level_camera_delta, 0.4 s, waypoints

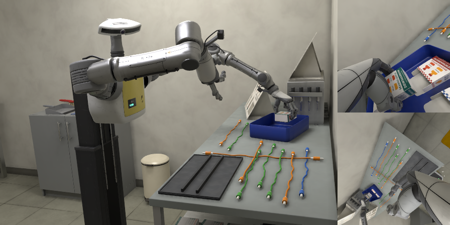R 168 127 1249, 43 5 90, 7 99 -9, 63, tips 15 28 134, 25 64 135, 5 150 123, -11 65 131. L 601 478 1928, 4 100 -6, -78 6 62, 63, tips 12 -10 134, 27 -89 135, 8 -89 135, -11 -46 60. Base. Camera 563, -1 21 98, 100 7 0

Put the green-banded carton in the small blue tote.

R500500500500500500499t500500500i501500501m500500500r500500500 L502549504499500500485t496482498i499508499m500508499r500500500 B500500500
